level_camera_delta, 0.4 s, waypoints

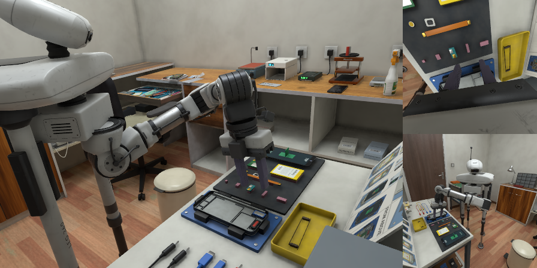R 92 359 557, 15 98 -12, 76 -20 -62, 42. Base. Camera 419, -3 38 92, 100 9 0

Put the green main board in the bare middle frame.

R531505652514499516500 B500500500
